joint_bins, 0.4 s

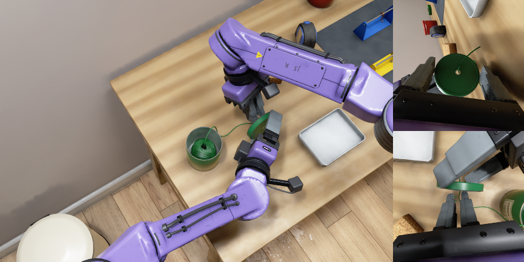R joints 99 33 73 66 56 136 142, 544 -262 75, -40 -13 -91, -32 95 0, 13. L joints 100 -8 62 88 4 42 -7, 501 -264 65, 59 -70 -40, -9 44 -90, 83. Torso joints 672. Camera 269 54 892, 34 -20 -92, -50 -86 0

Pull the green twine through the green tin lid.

147 138 123 141 126 115 77 35 128 128 128 128 128 128 128 198 128
